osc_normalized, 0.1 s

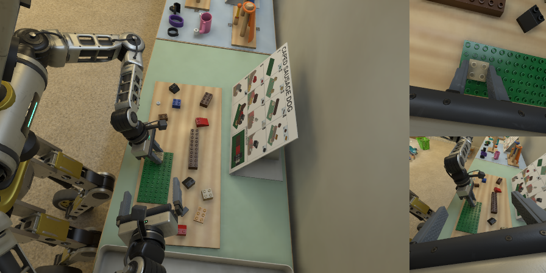R 402 -166 284, -2 94 -33, 92 14 36, 110. L 400 74 38, 45 -3 -89, -8 -100 0, 30. Base. Camera 445 -465 947, 10 56 -82, 99 -3 11

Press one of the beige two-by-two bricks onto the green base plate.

[0.000, 0.000, 0.000, 0.000, 0.000, 0.000, -1.00, 0.001, 0.000, -0.015, 0.000, 0.000, 0.000, 1.00, 0.000, 0.000, 0.000]
